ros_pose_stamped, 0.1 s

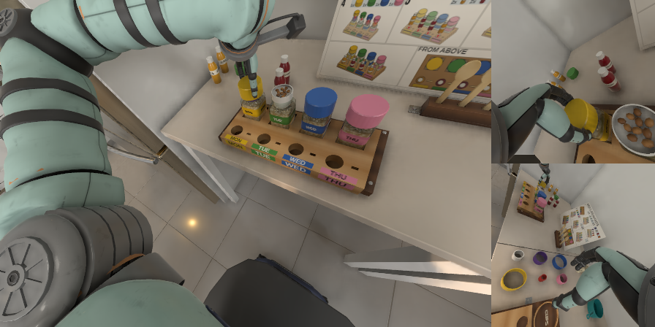R 505 -504 1091, 0 0 -100, 68 74 0, 64, tips 12 1 105, 18 78 105, 4 78 105. L 544 266 916, 0 0 -100, -69 -73 -1, 51, tips 13 -7 104, 18 -71 105, 3 -71 105. Base. Head 33 40. Camera 253 45 1150, 35 42 -84, 51 -84 -20
right_pose: {position: {x: 0.5054, y: -0.5035, z: 1.0908}, orientation: {x: 0.362, y: 0.932, z: 0.001, w: 0.001}}
right_gripper: {position: 0.0640}
right_thumb: {thumb_x: 0.0123, thumb_y: 0.0011, thumb_z: 0.1048}
right_index: {index_x: 0.0183, index_y: 0.0777, index_z: 0.1055}
right_middle: {middle_x: 0.0038, middle_y: 0.0778, middle_z: 0.1052}
left_pose: {position: {x: 0.5442, y: 0.2656, z: 0.9162}, orientation: {x: -0.929, y: 0.369, z: -0.001, w: 0.003}}
left_gripper: {position: 0.0515}
left_thumb: {thumb_x: 0.0129, thumb_y: -0.0066, thumb_z: 0.1045}
left_index: {index_x: 0.0175, index_y: -0.0707, index_z: 0.1053}
left_middle: {middle_x: 0.0032, middle_y: -0.0706, middle_z: 0.1050}
base: {forward: 0.0000, left: 0.0000, turn_left: 0.000}
head: {pan: 0.578, tilt: 0.702}

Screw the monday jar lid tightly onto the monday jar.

right_pose: {position: {x: 0.5053, y: -0.5036, z: 1.0908}, orientation: {x: 0.362, y: 0.932, z: 0.001, w: 0.001}}
right_gripper: {position: 0.0641}
right_thumb: {thumb_x: 0.0118, thumb_y: 0.0013, thumb_z: 0.1048}
right_index: {index_x: 0.0184, index_y: 0.0779, index_z: 0.1054}
left_pose: {position: {x: 0.5441, y: 0.2659, z: 0.9159}, orientation: {x: -0.888, y: 0.459, z: -0.001, w: 0.003}}
left_gripper: {position: 0.0368}
left_thumb: {thumb_x: 0.0137, thumb_y: -0.0236, thumb_z: 0.1027}
left_index: {index_x: 0.0177, index_y: -0.0591, index_z: 0.1044}
left_middle: {middle_x: 0.0035, middle_y: -0.0643, middle_z: 0.1041}
base: {forward: -0.0002, left: -0.0001, turn_left: 0.000}
